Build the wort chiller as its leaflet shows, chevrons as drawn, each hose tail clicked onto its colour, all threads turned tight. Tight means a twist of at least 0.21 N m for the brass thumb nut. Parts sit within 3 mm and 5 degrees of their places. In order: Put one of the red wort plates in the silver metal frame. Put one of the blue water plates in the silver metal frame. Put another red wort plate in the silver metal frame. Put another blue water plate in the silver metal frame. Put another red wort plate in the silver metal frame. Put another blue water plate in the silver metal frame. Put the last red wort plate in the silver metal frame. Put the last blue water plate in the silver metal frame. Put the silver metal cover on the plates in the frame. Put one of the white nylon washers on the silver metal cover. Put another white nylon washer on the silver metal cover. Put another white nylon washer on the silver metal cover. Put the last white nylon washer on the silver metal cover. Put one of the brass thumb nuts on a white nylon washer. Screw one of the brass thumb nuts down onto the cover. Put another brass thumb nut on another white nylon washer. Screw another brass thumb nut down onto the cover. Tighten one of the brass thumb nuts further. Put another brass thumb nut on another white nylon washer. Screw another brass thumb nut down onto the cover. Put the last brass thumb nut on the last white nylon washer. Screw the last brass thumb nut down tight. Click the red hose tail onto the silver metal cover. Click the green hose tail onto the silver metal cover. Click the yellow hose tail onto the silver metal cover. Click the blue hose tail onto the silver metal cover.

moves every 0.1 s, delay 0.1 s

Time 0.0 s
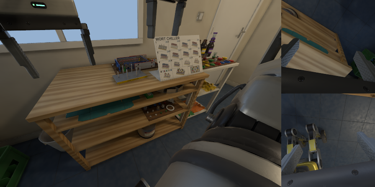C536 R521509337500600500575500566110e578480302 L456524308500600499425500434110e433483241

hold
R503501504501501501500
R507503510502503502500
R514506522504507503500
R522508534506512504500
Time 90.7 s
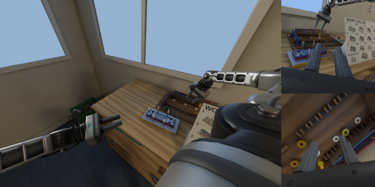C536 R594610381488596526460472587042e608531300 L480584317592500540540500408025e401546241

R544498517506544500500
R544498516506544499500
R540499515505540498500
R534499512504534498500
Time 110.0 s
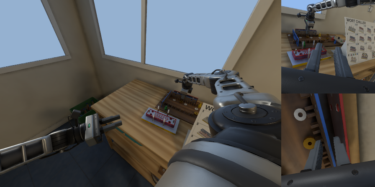C536 R594627409516596524556471578023e582546329 L480584316592500540540500408025e401547240

hold
R500500500500500499477
R500499500
R500493500 L500499500500500501500
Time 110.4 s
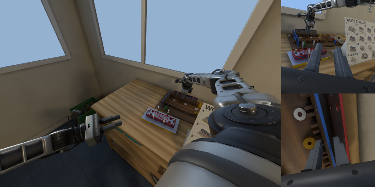C536 R594627409517596524555471578009e582546329 L480584316592500540540500408025e401547240

R500484500
R500471500 L500500500
R499461500500498501500
R495457496499491501500
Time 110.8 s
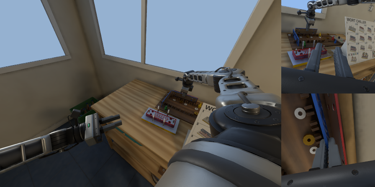C536 R594620409517596524555471578004e585543328 L480584316592501540540500408025e401546240

R489460490499483501500
R483473484498474501500
R479486480497466501500
R477493478497463501500
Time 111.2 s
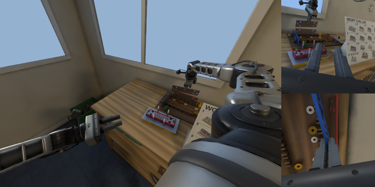C536 R590604405510596526536472589004e594537321 L480584317592500540540500408025e401546240

R477493478497463501500
R477493478497463500500
R477494477497463500500
R478494476497463499500
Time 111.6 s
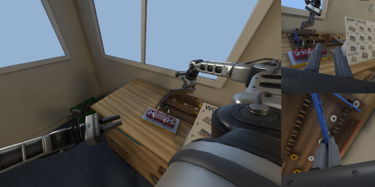C536 R580601395496597523483477596004e600533314 L480584317592500540540500408025e401546240

R479493476498462499500
R479493477498462499500
R479493477498463499500
R478493476498463498500e503502497
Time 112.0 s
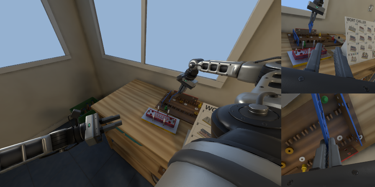C536 R571598385487598515434480573004e602531310 L480584317592500540540500408025e401546240

R479493476498463498500
R480493477499463498500
R481493477499463498500
R481493477499463497500
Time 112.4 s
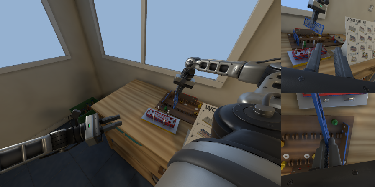C536 R562596375485599504405484527004e603531309 L480584316592500540540500408025e401546240

R480493477500463497500
R480493477500463498500
R481493477500463498500
R481493477501463498500
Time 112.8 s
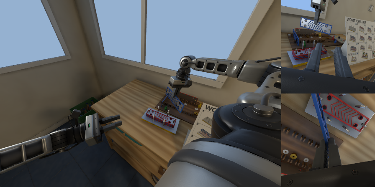C536 R553593365489599497404488473004e603531310 L480584316592500540540500408025e401546240

R481493478501463498500
R481493478501463498500
R480493479502463499500
R480493478502463499500
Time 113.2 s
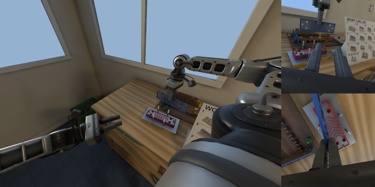C536 R545590356495600494433492426004e602531311 L480584316592500540540500408025e401546240

R481493478502463499500 L501500500
R481493479502463499500 L506501503
R480493479502463500500 L514502506
R480493479502463500500 L527504512e516503517
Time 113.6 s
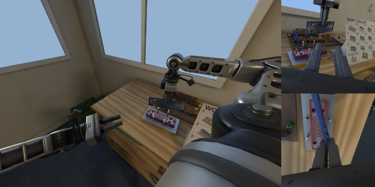C536 R537587346500600496482496402004e600532313 L481584317592500540540500408025e401547241

R480493480502464501500 L537505516e524506524
R480494483502472501500 L540505518
R481496485501481501500 L536503516
R486498490500490500500 L529502513
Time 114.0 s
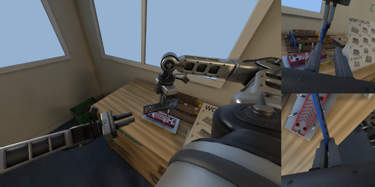C536 R528584338500600499532499405004e597533317 L495586323592500540540500408025e410549249

R492499495500497500500 L522501510
L515500506
L508500504500499500475
L503500502
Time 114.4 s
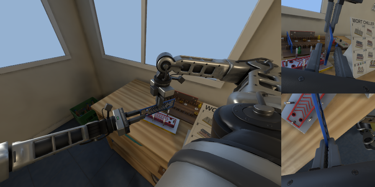C536 R524584335500600500540500408004e594534320 L506587327592500540540500408025e418552254

hold
hold
R500500500
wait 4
R500501500
hold
hold
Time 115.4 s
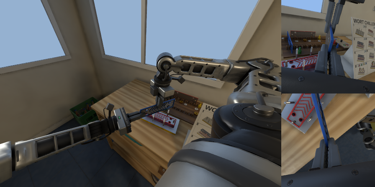C536 R524584335500600500540500408004e594534320 L506587328591501541541500409005e418552255

hold
R501501500500500500540
R501501500500500500540
R500500500500500499540
R500500500500500499539
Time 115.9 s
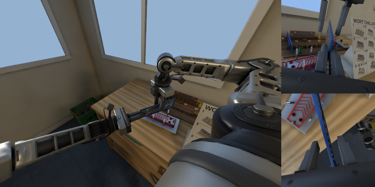C536 R524584335500600500540500408046e595534320 L506587328592501540540500408005e418552255

L500500500
hold
L500500500494500497500
R500501500 L500500500484500492500
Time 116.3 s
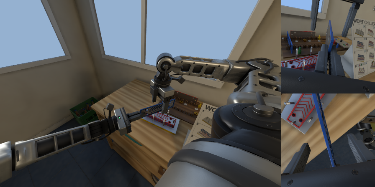C536 R524584335500600500540500408076e594534320 L506587328591501540540499409005e418552255

R500502500 L500499500471500487500
L501499500459501482500
L501500500451501478500
L500500500449500477500
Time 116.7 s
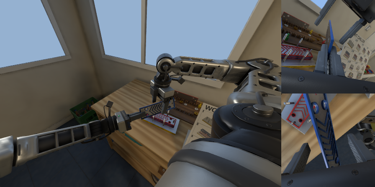C536 R524585335500600500540500408076e594534320 L507587328592501540534449421005e420548256

L500500500450500478500
L500500500451500479500e502497502
L500500500459500482500
L499499500471500487500
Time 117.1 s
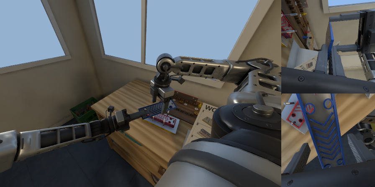C536 R524585335500600500540500408076e594534320 L507587328592501540510403479005e422544258

L500499500483500493500
L500500500493500497500
hold
hold
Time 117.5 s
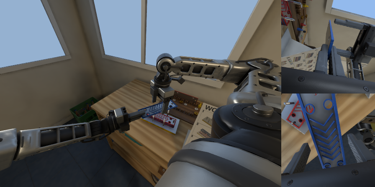C536 R524584335500600500540500408076e594534320 L506587328592501540501400501005e422543259

hold
R500502500
R499505500500501500500 L500499500
R500507500
R500506500500501500460
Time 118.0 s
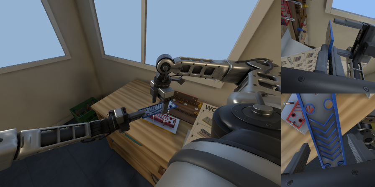C536 R524585335500600500540500408076e594535320 L506587328592501540501400500005e422543259

R500503500500500501460
R500501500500500501460
R500500500500500500490
R500500500500500500490 L500500500500500499520
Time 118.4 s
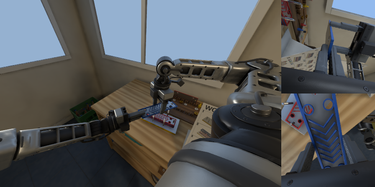C536 R524587335500600500539500408057e595535320 L506587328592501540501400500005e422543259

R500500500500500500490
hold
hold
R501499500
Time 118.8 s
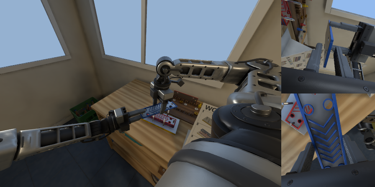C536 R524587335500600500539500408057e595535320 L506587328592500540500400500025e422543259

R505499502 L495499498
R510501506500502500500 L489498495
R516510514500512500500 L479498490
R519520522500523500500 L470498486
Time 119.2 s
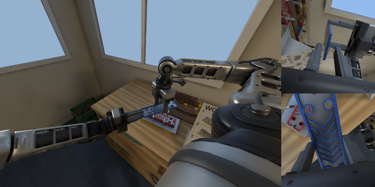C536 R527588337500600500536500407057e596534318 L503586326592500540500400500025e420542258

R516529527500532500500 L464497484
R512533529501537500500 L463496484
R509535529501540500500 L466497485
R509535527500539500500e496504504 L472497487e483495485
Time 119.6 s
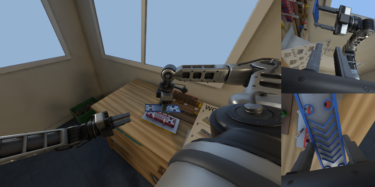C536 R534601349500600500488500401057e598533316 L488585320591501540500400500025e411538251

R507532521500530500500e492507508 L481498491e487499488
R505526514501520499500 L489499495e493501493
R502517507501510499500 L495499498e497501497
R500509502500503500500 Le499500499
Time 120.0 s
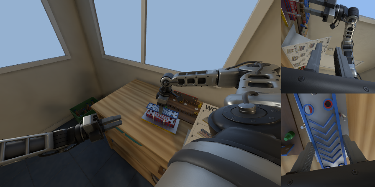C536 R537613357500600500450500413057e595536320 L481584316592500540500400500025e405536246

R499503500
R500501500
hold
hold
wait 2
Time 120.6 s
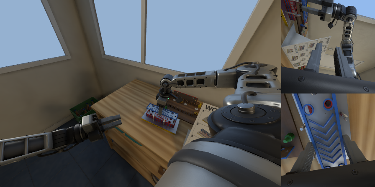C536 R536615357500600500449500414057e594537320 L480584317592500540500400500025e405536246

R500499500
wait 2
R500501500
R500503500
R500508500
R500512500
R500513500
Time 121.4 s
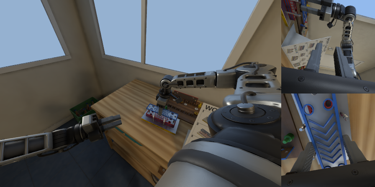C536 R537616357500600500449500414057e594537321 L480584317592500540500400500025e405536246

R500512500
R499515500
R500518500
R500515500
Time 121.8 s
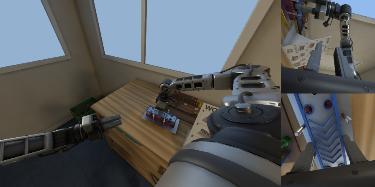C536 R536623357500600500449500414057e592539322 L480584317592500540500400500025e405536246

R500509500
R500505500
R500503500
hold
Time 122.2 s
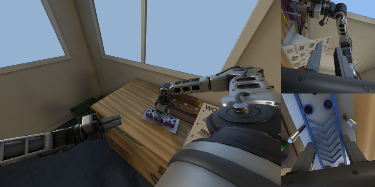C536 R536627357500600500449500414057e591540323 L480584317592500540500400500025e405536246

hold
R500500500499500500511 L500500500507500503500
R500499500 L500500500515500506500
R500494500 L500500500526500511500
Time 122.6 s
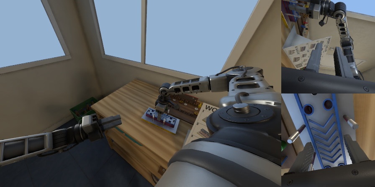C536 R536628357500600499449499414068e591541323 L480584316592500540503400493025e405537246

R500486500 L500500500536500516500
R500472501500502501500 L499500500542500519500
R503463503500505501474 L500500500545500519500
R511468509498519501500 L500500500546500520500
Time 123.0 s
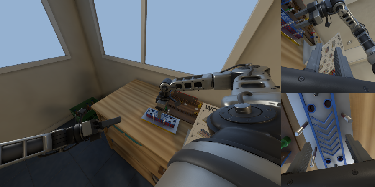C536 R537619357499600499448499415063e593539322 L480584316592501540525421444025e403540244

R520480516496533502500 L500500500545500520500
R524491522496541504500 L500500501541500518500
R524497523497543505500 L500500500535500515500e498508496
R524499523498543505500 L499500500525500510500
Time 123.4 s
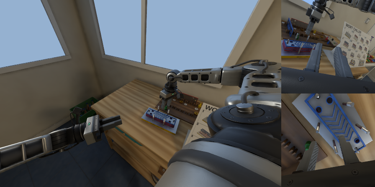C536 R545611365494600496414492450042e596535318 L480584317592501540539479410025e401545241

R524499524499543505500 L500500500515500506500
R525499525500543505500 L500501500507500503500
R526499525501543505500
R526498525502543505500
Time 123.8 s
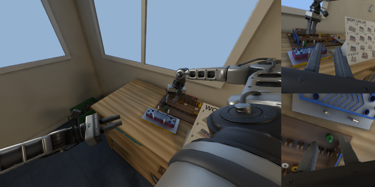C536 R555611375485599502402485511042e598533316 L480584317592500540540500408025e401547240

R526498525502544505500
R526499525503544505500
R527499525504543504500e504500496
R527498526505543503500
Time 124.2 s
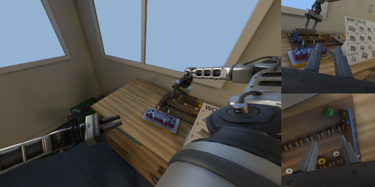C536 R567610386483597516430477568042e600531314 L480584317592500540540500408025e401547240

R528498526505543503500
R529499525505543502500
R529499525506544501500
R529499524506544500500
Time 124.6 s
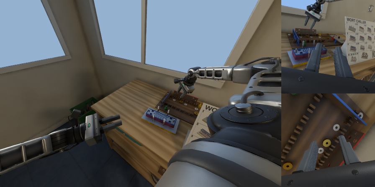C536 R579610397495595531485469594042e600532314 L480584317592500540540500408025e401547240

R529498523505543500500
R527498521505539499500
R523499517504533498500
R516500511503524498500
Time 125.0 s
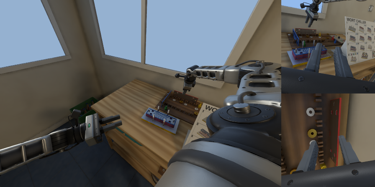C536 R591609406516592535539462584042e596535319 L480584317592500540540500408025e401547240

R510499507502515499500
R505499503501507499500
hold
hold
